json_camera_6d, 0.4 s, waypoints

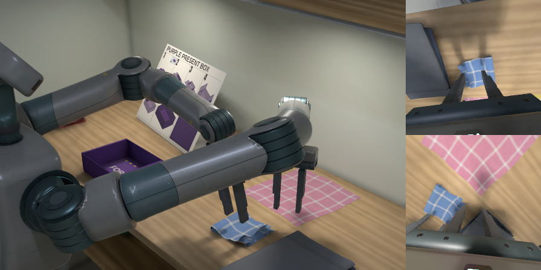R 221 184 1716, -2 94 34, 94 14 -32, 46. L 86 202 1702, 20 86 46, -62 -26 74, 49. Base. Camera 1754, -3 -91 -41
{"right": {"position": [0.221, 0.184, 1.716], "rotation": [0.350, -0.309, 0.884, 0.936, 0.135, -0.324], "gripper": 0.046}, "left": {"position": [0.086, 0.202, 1.702], "rotation": [-0.760, 0.432, -0.486, -0.620, -0.255, 0.742], "gripper": 0.049}, "base": [0.000, 0.000, 0.000]}

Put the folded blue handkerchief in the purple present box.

{"right": {"position": [0.242, 0.173, 1.728], "rotation": [-0.007, -0.385, 0.923, 1.000, 0.007, 0.010], "gripper": 0.046}, "left": {"position": [0.078, 0.200, 1.735], "rotation": [-0.756, 0.387, -0.528, -0.637, -0.252, 0.728], "gripper": 0.049}, "base": [0.000, 0.000, 0.000]}
